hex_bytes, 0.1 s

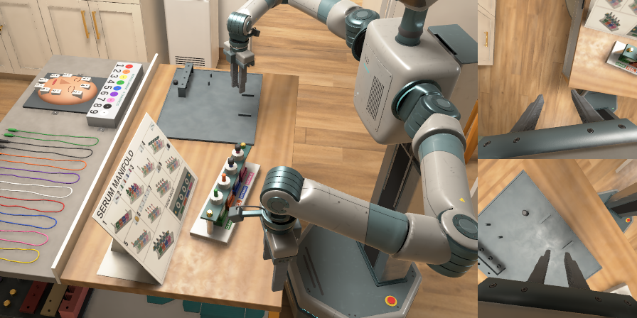R 15 1057 1505, 0 100 0, 58 0 -81, 36. L 89 904 595, 0 100 0, -19 0 98, 71. Base. Camera 1181, 1 69 72, 100 -2 0

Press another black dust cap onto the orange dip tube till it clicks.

8B172684E800800800B7980080080080080080072C800800800
